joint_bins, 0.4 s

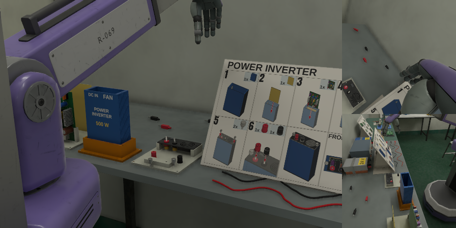R joints 23 108 147 14 -74 -23, 711 -217 362, 0 0 -100, 100 0 0, 93, tips 15 -10 122, 21 103 119, 4 105 123, -13 105 119, -28 101 98. Torso joints 628. Base. Camera -546 -366 535, 94 18 -29, 18 -98 -2

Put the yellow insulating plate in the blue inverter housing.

128 128 128 128 128 128 255 128 128 128 128 128 128 128 128 128 128 128 128 128 128 128 128 128 138 128
